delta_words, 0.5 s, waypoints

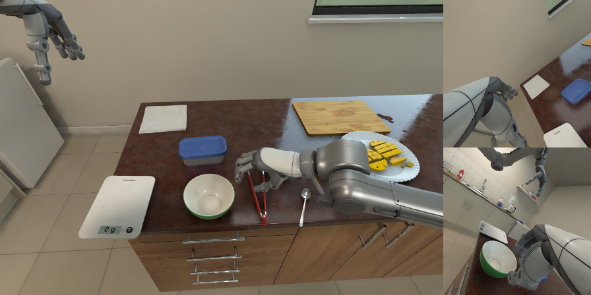R 72 469 369, -42 89 15, -83 -45 33, 38, tips 14 24 134, 25 78 135, 6 77 135, -11 79 131. L -322 190 453, 0 100 0, 6 0 -100, 104, tips 9 10 133, 25 -112 135, 6 -113 135, -11 -113 131. Camera 614, 0 68 73, 100 0 0

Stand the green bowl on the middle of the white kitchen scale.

R left 14 down 34 near 12 tipaway 1 ccw 4 tipleft 1t500500500i500500501r500500500 L right 0
